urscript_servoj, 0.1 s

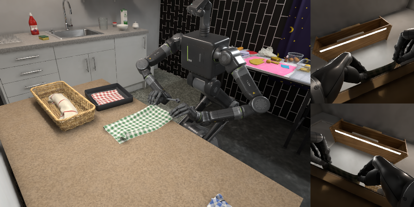R joints 69 14 -114 94 -69 -82 128, 505 96 26, 85 50 -18, 19 4 98, 0, tips 15 37 126, 21 50 126, 4 49 126, -13 47 122, -27 49 109. L joints 8 53 -39 109 69 49 -27, 490 231 26, 93 -31 -18, -19 -1 -98, 0, tips 15 -35 126, 21 -49 125, 3 -50 127, -13 -47 122, -28 -49 109. Torso joints 195. Base. Camera 1116 892 603, -53 -69 -50, -80 60 4
servoj([1.1960, 0.2508, -1.9890, 1.6321, -1.2033, -1.4312, 2.2399]) # right
rq_move(255) # right
set_thumb([0.015, 0.037, 0.126]) # right
set_index([0.021, 0.050, 0.126]) # right
set_middle([0.004, 0.049, 0.126]) # right
set_ring([-0.013, 0.047, 0.122]) # right
set_little([-0.027, 0.049, 0.109]) # right
servoj([0.1353, 0.9244, -0.6790, 1.9015, 1.2106, 0.8608, -0.4762]) # left
rq_move(255) # left
set_thumb([0.015, -0.035, 0.126]) # left
set_index([0.021, -0.049, 0.125]) # left
set_middle([0.003, -0.050, 0.127]) # left
set_ring([-0.013, -0.047, 0.122]) # left
set_little([-0.028, -0.049, 0.109]) # left
set_torso([0.195])
set_base([0.000, 0.000, 0.0000])

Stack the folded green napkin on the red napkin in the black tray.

servoj([1.2241, 0.2766, -1.9553, 1.7133, -1.1256, -1.3917, 2.1883]) # right
set_thumb([0.015, 0.052, 0.122]) # right
set_index([0.020, 0.043, 0.123]) # right
set_middle([0.004, 0.046, 0.124]) # right
set_little([-0.028, 0.049, 0.109]) # right
servoj([0.1152, 0.9553, -0.6285, 1.9812, 1.3258, 0.7821, -0.5515]) # left
set_thumb([0.015, -0.049, 0.122]) # left
set_index([0.020, -0.042, 0.123]) # left
set_middle([0.004, -0.044, 0.124]) # left
set_little([-0.028, -0.050, 0.109]) # left
set_base([0.000, 0.000, 0.0002])
